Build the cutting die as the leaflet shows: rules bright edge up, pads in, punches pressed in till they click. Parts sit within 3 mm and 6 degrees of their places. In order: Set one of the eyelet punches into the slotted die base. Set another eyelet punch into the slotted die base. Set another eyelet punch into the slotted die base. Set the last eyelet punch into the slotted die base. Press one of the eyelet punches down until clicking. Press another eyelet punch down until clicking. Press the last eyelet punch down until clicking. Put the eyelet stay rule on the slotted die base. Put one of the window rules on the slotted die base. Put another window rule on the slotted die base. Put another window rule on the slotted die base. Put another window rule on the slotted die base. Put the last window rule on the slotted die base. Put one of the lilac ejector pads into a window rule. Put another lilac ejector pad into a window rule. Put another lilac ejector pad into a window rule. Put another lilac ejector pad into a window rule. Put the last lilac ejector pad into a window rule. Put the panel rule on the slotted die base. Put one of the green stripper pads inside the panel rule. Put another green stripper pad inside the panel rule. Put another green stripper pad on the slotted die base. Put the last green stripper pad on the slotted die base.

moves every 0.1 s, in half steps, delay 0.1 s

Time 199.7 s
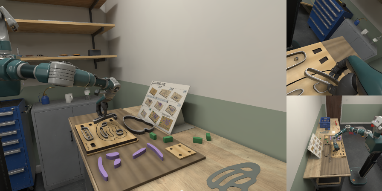C512 R431578512500600502415499553016t515530624i524560626m506561625r490543556l478542551e411507436

R522498436497434500500
R523498437499434499500
R523498437499432499500e506490524
R523498437496432498500e508488526
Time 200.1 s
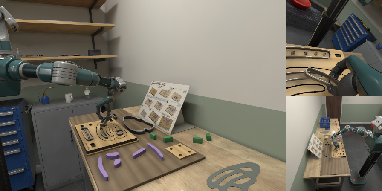C512 R436578500500600503401499514016t515530624i523561626m507561625r490543556l478542551e412507439

R523502440496436498500e505490520
R522508444496442498500e504494516
R516522458499456499500
R508536476499474499500
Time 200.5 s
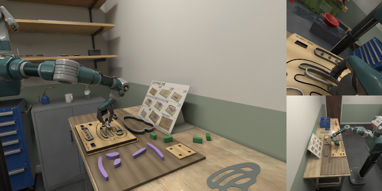C512 R441580487499600502405500467016t515530624i523561626m507561625r490543556l478542551e413505442

R502530490497488497500
R500512497
hold
hold
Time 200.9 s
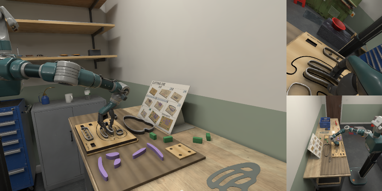C512 R442585485500600501407500462016t515530624i523561626m507561625r490543556l478542551e413507443

hold
R499500501500502500500
R500502503501506501500
R498504504501506501500
R497506503
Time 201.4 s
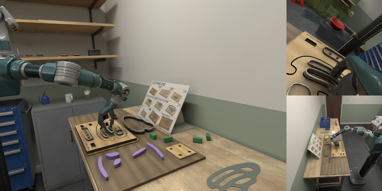C512 R443586486499600502406500465016t515530624i523561626m507561625r490543556l478542551e413508444

R496508501
R497506500
R497504500
R497504500
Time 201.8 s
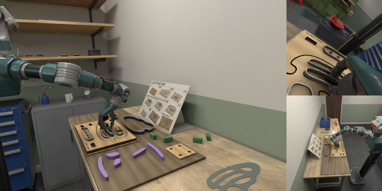C512 R443587486499600502406500465016t515530624i523561626m507561625r490543556l478542551e413509444

R497506500
R496508501
R496508501
hold
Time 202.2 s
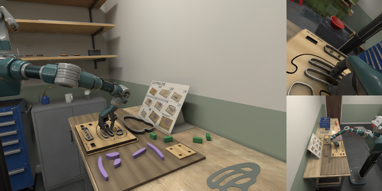C512 R443589486499600502406500465016t515530624i523560626m507561625r490543556l478542551e413509444

R496506501
R496498501
hold
hold
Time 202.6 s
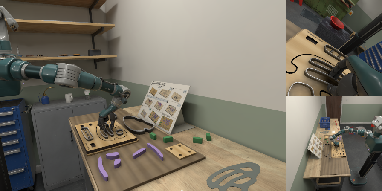C512 R443589486499600502406500465016t515530624i523560626m507561625r490543556l478542551e413510444

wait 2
Rt504523492m499491497
R497500503
R497504503
R496506501
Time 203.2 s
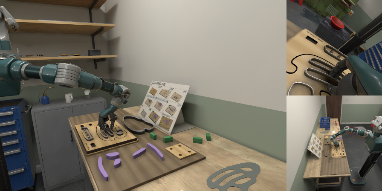C512 R443589486499600502406500465016t515530624i523560626m507561625r490543556l478542551e413510445

hold
hold
R499506501t502512497i499493498m500496498
Rt500501500i500500501m500500501
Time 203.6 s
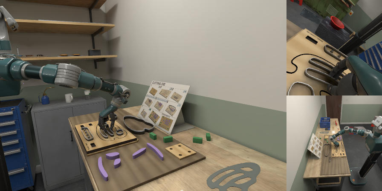C512 R443589486499600502406499465016t515529624i523560626m506561625r490543556l478542551e413510445

Rt500499500i500501500m500501500
Rt500499499i500502499m500502500
Rt500499499i500502499m500503500
Rt500498500i500503500m500504501
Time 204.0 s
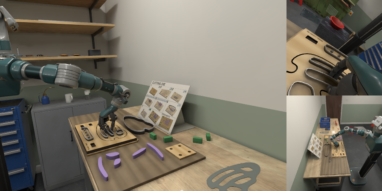C512 R443589486499600502406499465020t515527624i523562626m507561624r490543556l478542551e413510445

R496498501m500505501
R496472504499504499500t500499500
R495444510499510499500t500499500i500504500m500508501r500499501l500500501
R495442527500528497500t500494500i500510500m500510501r500498503l500498504
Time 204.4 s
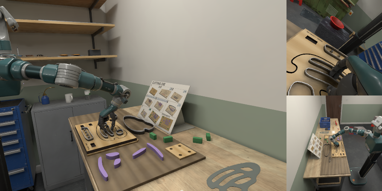C512 R443585487499600501405500467025t515525624i523564626m507566625r490543556l478542551e413508444

R494460544501550499500m500508500r500497504l500499503
R497482555500562500500r500499506l501498505e501502507
R497494558500564500500l501500503e503500509
R495498559500564500500i500500499r500500502l500500503
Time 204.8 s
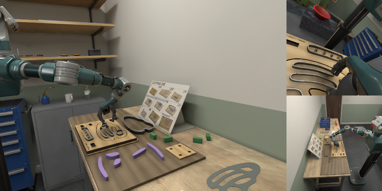C512 R442578494500600501400500497040t515520624i523574626m507574625r490540561l478540555e413507443

R495498556501566499500r500500502l500500502
R495502556501566499500r500500502
R495500556501566499500r500500502
R495500559500566500500r500500502l501500501e495498483
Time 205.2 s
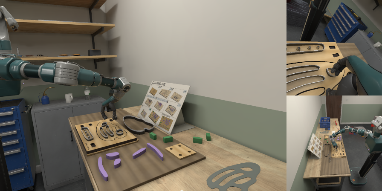C512 R442578508500600501413500549040t515519624i523574625m507575625r490541564l478540558e412508441

R494500558501566499500e496494481
R497498558500566497500e498494486
R497498558500564497500e496494487
R497500558501564499500e499490493
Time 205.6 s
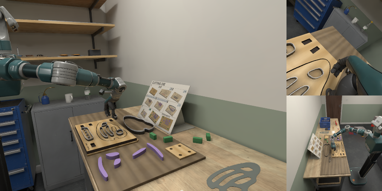C512 R442578520501600500446501584040t515519624i523574625m507575625r490541566l479540559e412506438

R494500558501566499500
R494500558500566497500
R497498558500564497500
R497498555500558497500
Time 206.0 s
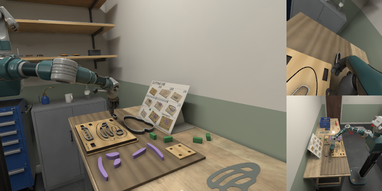C512 R441579532500600499491501600040t515519624i523574625m507575625r490541566l479540559e413501440

R496498548503552497500
R496498542503550497500e508428561
R496498539501546499500e505438561
R494496541499544499500e504484545
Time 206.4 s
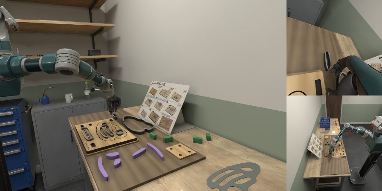C512 R441579541500600500525500597040t515519624i523574625m507575625r490541566l479540559e414492448

R494502541500548500500e505530526
R498498548501558499500e505540534
R498498554501564499500
R495496562501566499500
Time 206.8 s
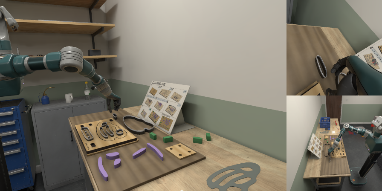C512 R441579551500600500562500578040t515519624i523574625m507575625r490541566l479540559e415495459

R495504559501566499500
R494524552500560497500
R494540541500548497500
R496550523500526500500e488532552
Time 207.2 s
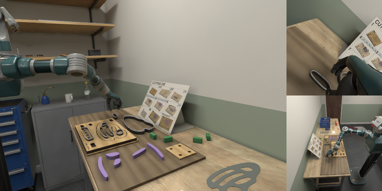C512 R440582563500600500590500544040t515519624i523574625m507575625r490541566l479540559e414502476

R498546507500510500500
R499524499
hold
R496498501
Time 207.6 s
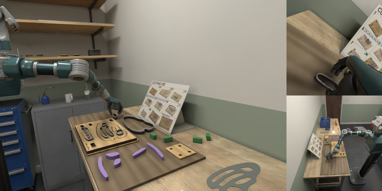C512 R440589565500600500593500536040t515519624i523574625m507575625r490541566l479540559e413505480

hold
R496502501i500501500
R494508500500498500500
R493514498t500505500i500496500m500495500
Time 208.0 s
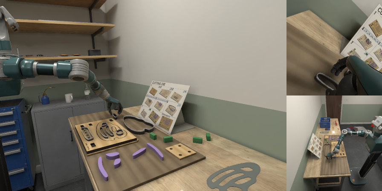C512 R440590565500600500593500536041t515519624i523574625m507575625r490541566l479540559e412506480

R494514497i500496500
R496510498t500505500i500496500m500495500
R497506500t500504500i500496500m500495500
Rt500504500m500495500
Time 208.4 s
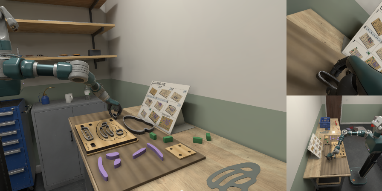C512 R439593565500600500593500537031t515524624i523570625m507569625r490541566l479540559e412507480

Rt500504500i500496500m500495500
Rt500505500i500496500m500495500
Rt500505500i500496500m499500500
Rt500500499i500496500m500500499
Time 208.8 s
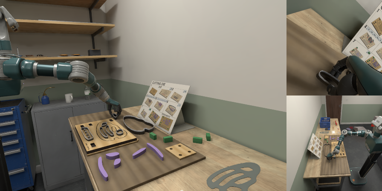C512 R439593565500600500593500537022t515528625i523565625m507565626r490541566l479540559e412507480

Rt500504499i500499500m500496499
Rt501513496i499496498m500491497r500500498l500500499
Rt502522493i499492497m499489496r500500497l500500497
Rt503524492i499491497m499488495
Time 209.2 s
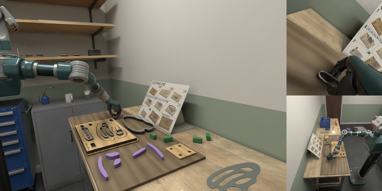C512 R439593565500600500593500537021t515529624i523564625m507564625r490541565l479540559e412507480

R497486500r500500497l501500498
R497456500t502522493i499490497r500500497l501501498
R499432484l500500498
R505430446500502500500r500500497l500500498e513452444
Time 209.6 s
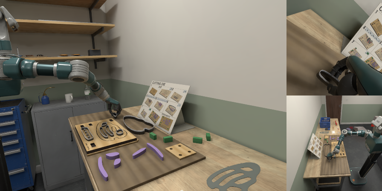C512 R439587564500600500593500537019t515530624i524564625m506564625r490540561l479540555e413503477

R510448406500504500500e514456410
R515472379500506500500r500501497l500501498
R517492369499506501500
R517500366499506501500e490490384
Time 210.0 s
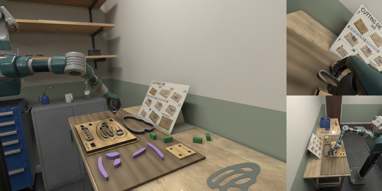C512 R442578543500600500594500534019t515530624i524564625m506564625r490541558l479541553e415497454

R516500367499506501500r499501498l500501498e481486386
R514498369499506499500e472490389
R514502372499506499500e464498388
R514508380500506500500e459506398
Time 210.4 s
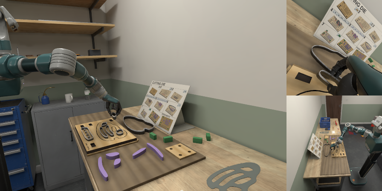C512 R447578515501600500595499530019t515530624i524564625m506564625r490542556l478542551e409495429

R512518399499504501500e466506425
R505532438499502501500
R502536473
R499524493
